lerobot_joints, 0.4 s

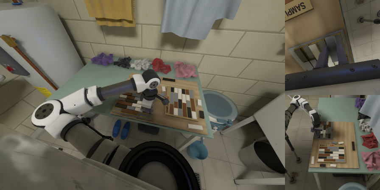R joints -85 91 80 139 81 95 38, 542 86 845, 0 -1 -100, -100 3 0, 22. Torso joints 532. Base. Camera 244 24 1321, 62 20 -76, 31 -95 0
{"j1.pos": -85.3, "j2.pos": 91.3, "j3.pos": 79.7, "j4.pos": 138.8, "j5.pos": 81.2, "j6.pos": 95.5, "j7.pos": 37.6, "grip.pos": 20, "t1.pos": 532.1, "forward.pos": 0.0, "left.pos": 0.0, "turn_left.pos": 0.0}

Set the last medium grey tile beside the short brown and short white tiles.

{"j1.pos": -89.5, "j2.pos": 91.1, "j3.pos": 79.9, "j4.pos": 142.0, "j5.pos": 81.2, "j6.pos": 95.2, "j7.pos": 32.2, "grip.pos": 0, "t1.pos": 532.1, "forward.pos": -0.1, "left.pos": -0.1, "turn_left.pos": 0.0}
